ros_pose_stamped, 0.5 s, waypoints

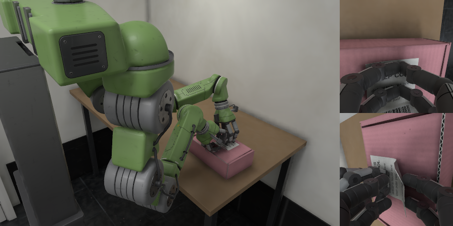R 547 -3 889, 67 3 -74, -74 4 -67, 16, tips 18 -17 146, 18 16 146, -18 18 147, -18 -15 147. L 614 -4 870, 1 -38 -92, 0 -92 38, 0, tips 18 7 146, 18 -2 142, -18 -1 143, -18 9 146. Base. Camera -160 -624 1541, 52 70 -49, 81 -59 0
right_pose: {position: {x: 0.5467, y: -0.0029, z: 0.8895}, orientation: {x: -0.649, y: 0.671, z: -0.239, w: 0.267}}
right_gripper: {position: 0.0162}
right_thumb: {thumb_x: 0.0184, thumb_y: -0.0167, thumb_z: 0.1460}
right_index: {index_x: 0.0184, index_y: 0.0156, index_z: 0.1463}
right_middle: {middle_x: -0.0184, middle_y: 0.0176, middle_z: 0.1473}
right_ring: {ring_x: -0.0184, ring_y: -0.0148, ring_z: 0.1466}
left_pose: {position: {x: 0.6142, y: -0.0044, z: 0.8701}, orientation: {x: 0.981, y: -0.001, z: 0.005, w: 0.196}}
left_gripper: {position: 0.0000}
left_thumb: {thumb_x: 0.0180, thumb_y: 0.0074, thumb_z: 0.1462}
left_index: {index_x: 0.0184, index_y: -0.0021, index_z: 0.1424}
left_middle: {middle_x: -0.0184, middle_y: -0.0012, middle_z: 0.1430}
left_ring: {ring_x: -0.0184, ring_y: 0.0087, ring_z: 0.1460}
base: {forward: 0.0000, left: 0.0000, turn_left: 0.000}

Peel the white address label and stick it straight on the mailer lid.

right_pose: {position: {x: 0.5272, y: -0.0026, z: 0.8880}, orientation: {x: -0.649, y: 0.671, z: -0.238, w: 0.267}}
right_gripper: {position: 0.0234}
right_thumb: {thumb_x: 0.0184, thumb_y: -0.0201, thumb_z: 0.1462}
right_index: {index_x: 0.0184, index_y: 0.0198, index_z: 0.1465}
right_middle: {middle_x: -0.0184, middle_y: 0.0235, middle_z: 0.1451}
right_ring: {ring_x: -0.0184, ring_y: -0.0197, ring_z: 0.1467}
left_pose: {position: {x: 0.6123, y: -0.0036, z: 0.8572}, orientation: {x: 0.982, y: -0.005, z: 0.000, w: 0.191}}
left_thumb: {thumb_x: 0.0180, thumb_y: -0.0027, thumb_z: 0.1432}
left_index: {index_x: 0.0184, index_y: 0.0014, index_z: 0.1430}
left_middle: {middle_x: -0.0184, middle_y: 0.0045, middle_z: 0.1430}
left_ring: {ring_x: -0.0184, ring_y: -0.0045, ring_z: 0.1428}
